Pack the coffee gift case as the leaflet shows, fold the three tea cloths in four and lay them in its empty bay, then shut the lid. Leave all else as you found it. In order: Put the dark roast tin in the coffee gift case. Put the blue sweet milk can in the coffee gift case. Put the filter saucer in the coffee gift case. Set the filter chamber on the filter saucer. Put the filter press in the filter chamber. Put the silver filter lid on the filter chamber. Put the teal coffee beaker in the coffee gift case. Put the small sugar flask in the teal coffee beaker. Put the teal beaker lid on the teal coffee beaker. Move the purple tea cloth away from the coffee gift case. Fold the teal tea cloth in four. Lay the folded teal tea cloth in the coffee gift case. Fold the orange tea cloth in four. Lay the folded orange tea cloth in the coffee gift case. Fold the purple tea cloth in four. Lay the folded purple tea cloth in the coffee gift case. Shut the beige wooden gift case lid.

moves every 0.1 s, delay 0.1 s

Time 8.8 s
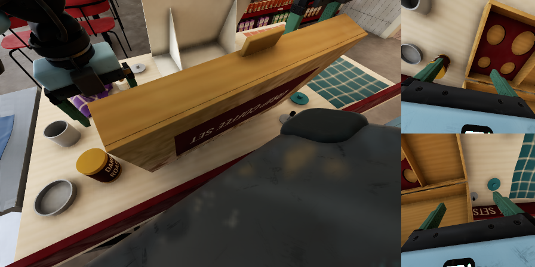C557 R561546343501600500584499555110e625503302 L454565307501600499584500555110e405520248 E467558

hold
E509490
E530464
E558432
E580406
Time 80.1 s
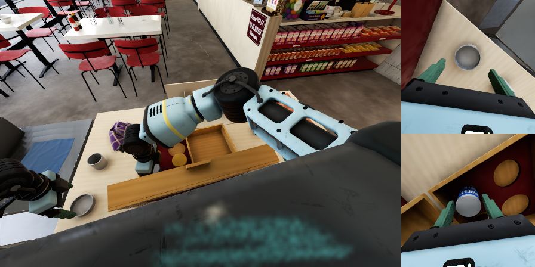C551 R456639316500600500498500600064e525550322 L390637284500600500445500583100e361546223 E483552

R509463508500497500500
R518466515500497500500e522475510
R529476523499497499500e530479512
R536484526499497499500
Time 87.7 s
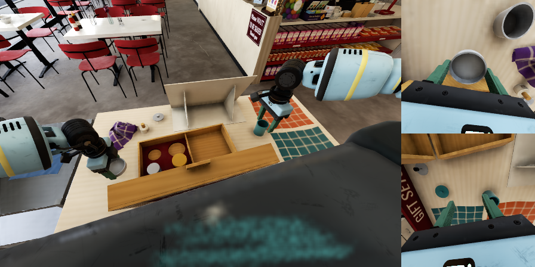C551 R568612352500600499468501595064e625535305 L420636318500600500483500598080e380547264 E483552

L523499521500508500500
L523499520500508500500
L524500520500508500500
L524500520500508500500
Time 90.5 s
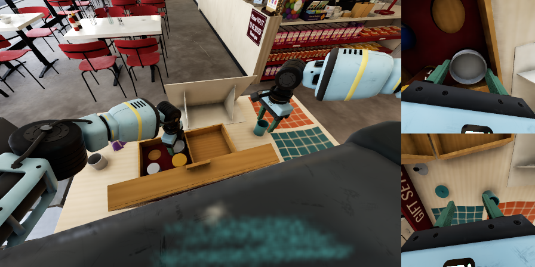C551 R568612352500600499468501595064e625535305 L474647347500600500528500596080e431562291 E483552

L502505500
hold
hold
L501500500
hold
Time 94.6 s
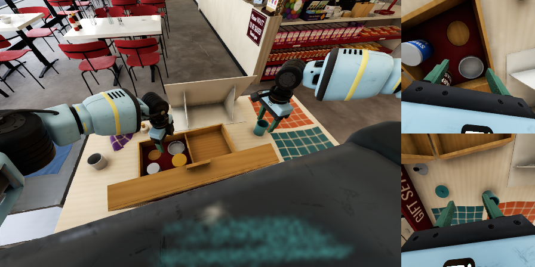C551 R568612352500600499468501595064e625535305 L460634344500600501529499596086e412552287 E483552

L455495490e466489485
L455496490
L455499489
L454499491
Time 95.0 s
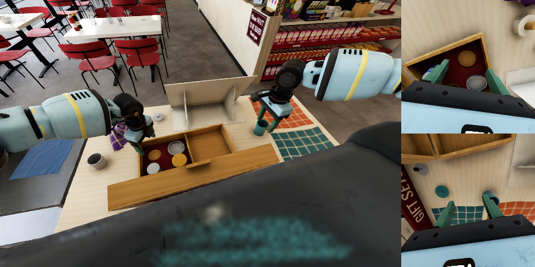C551 R569612352500600499468501595064e625535304 L441632339500600500529499596086e397549279 E483552

L454501491
L455502490
L455501490
L455501491
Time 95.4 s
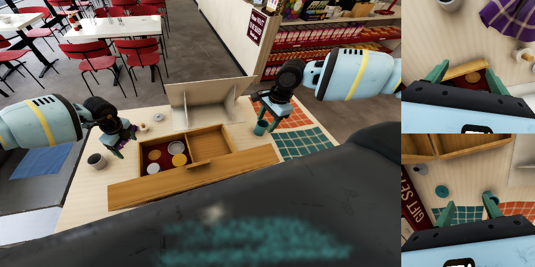C551 R569612352500600499468501595064e625535304 L421633335500600500529499596086e386548270 E483552

L455501491
L455501491
L456501491e486497484
L461501492499499501500
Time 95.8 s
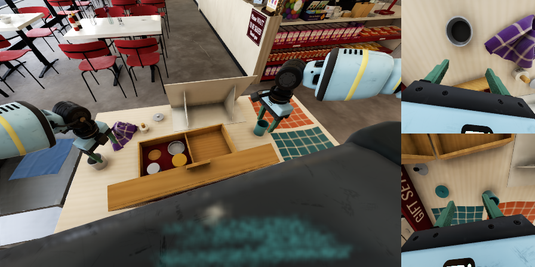C551 R569612352500600499468501595064e625535304 L401633331501600500529499596086e378548262 E483552

L468500493
L477501495
L483501497
L491500498
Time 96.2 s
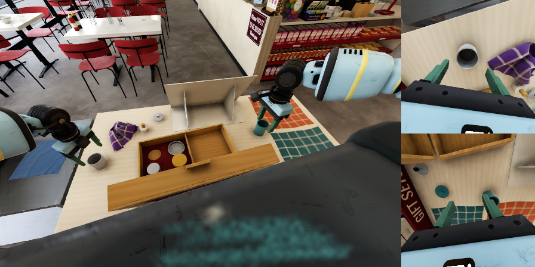C551 R569612352500600499468501595064e625535305 L388633328500600500528500596086e376548258 E483552

hold
hold
hold
L501504501
L501508501
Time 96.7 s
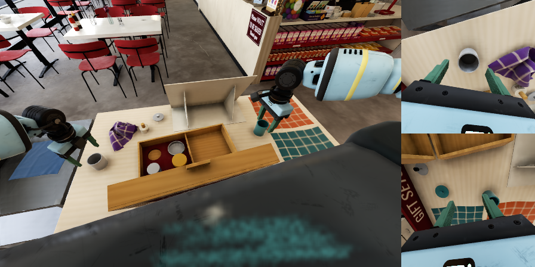C551 R568612352500600499468501595064e625535304 L387633328500600500528500596086e376549258 E483552

L500512500
L500514500
L501519500
L501522500
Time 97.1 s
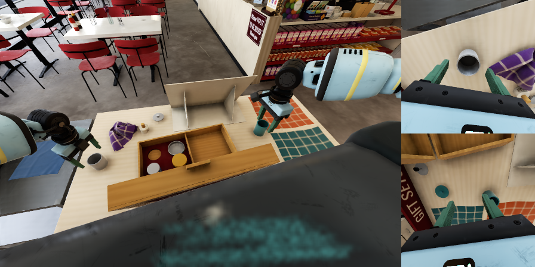C551 R568612352500600499468501595064e625535305 L387639328500600500528500596086e377552260 E483552

L500520500
L500516500
L500512500
L501509500
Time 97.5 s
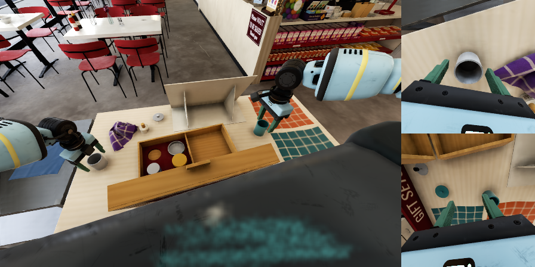C551 R568612352500600499468501595064e625535304 L387648328500600500528501596086e379556261 E483552

hold
L500501500
L499500500500500500460
L499500500500500500460
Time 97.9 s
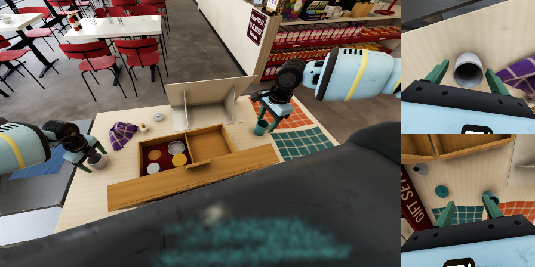C551 R568612352500600499468501595064e625535304 L387649328500600500528500596086e379557261 E483552

L500500500500500500460
L500500500500500500460
L500500500500500500490
L500500500500500500490
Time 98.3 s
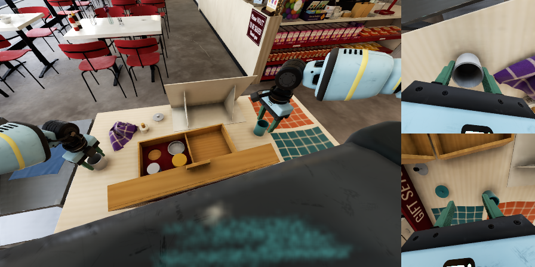C551 R569612352500600499468501595064e625535305 L387649328500600500528500596060e379557261 E483552

L500500500500500500490
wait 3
L501497500
L501494500
L501490500
L502486500
L502482501
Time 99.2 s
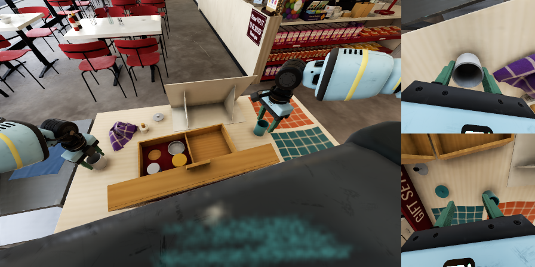C551 R568612352500600499468501595064e625535304 L388646328500600500528500596060e378555260 E483552

L503480501
L506477501
L510476502
L519483503e502488504
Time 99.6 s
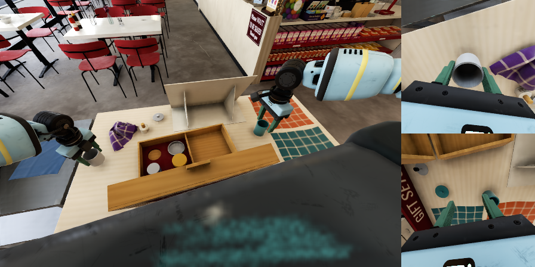C551 R569612352500600499468501595064e625535304 L390635329500600500528500596060e376550259 E483552

L526491504e506492508
L528496505e508496510
L529498505
L530500504
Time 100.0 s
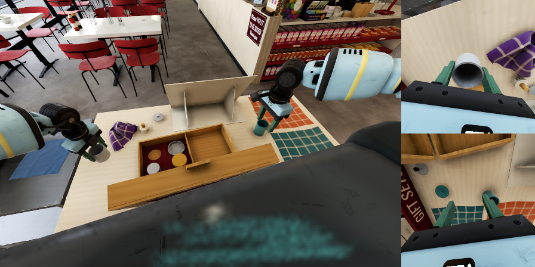C551 R568612352500600499468501595064e625535305 L400633330500600500528500596060e380548264 E483552

L530499504
L529498504
L529499505
L529499505
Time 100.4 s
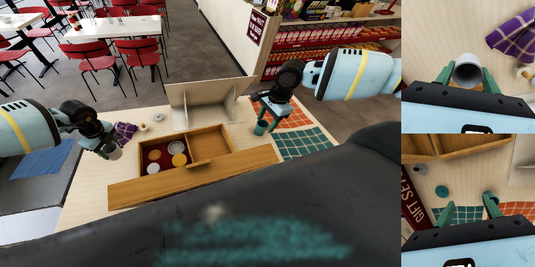C551 R568612352500600499468501595064e625535305 L413632332500600500528500596060e384548269 E483552

L529499504
L529499505
L529500506
L528500506
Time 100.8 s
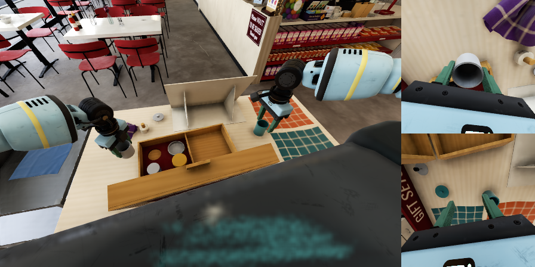C551 R568612352500600499468501595064e625535305 L426632335500600500528501596060e390548274 E483552

L528501507e517499513
L528501508501500499500
L529501508
L528502507
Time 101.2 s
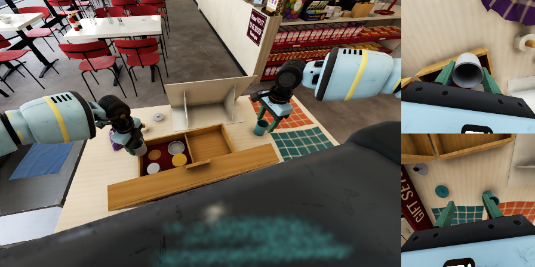C551 R568612352500600499468501595064e625535305 L439632338500600500528500596060e398549280 E483552

L528501508
L528501508
L529501508
L528502508
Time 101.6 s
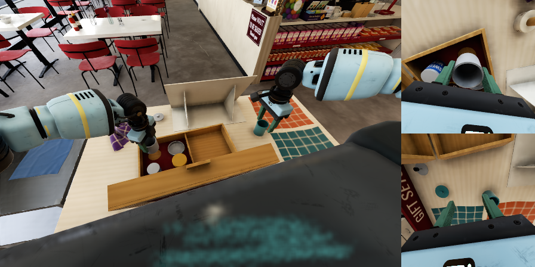C551 R568612352500600499468501595064e625535305 L451633341500600500528500596060e407551285 E483552

L528504507
L527507507
L525509507
L522510506
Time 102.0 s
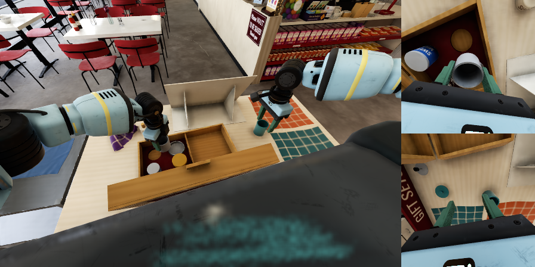C551 R568612352500600499468501595064e625535305 L463635344500600500528500596060e418554289 E483552

L519510505
L516508504
L513507503
L509505503
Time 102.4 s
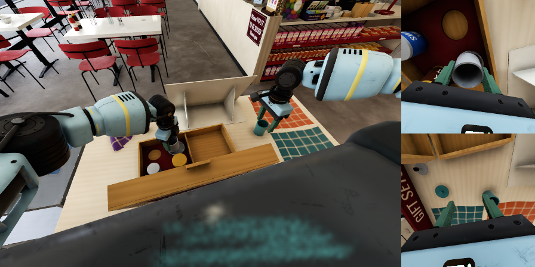C551 R568612352500600499468501595064e625535305 L471639346500600500528500596060e426558291 E483552

L506503502
hold
L501501500
hold
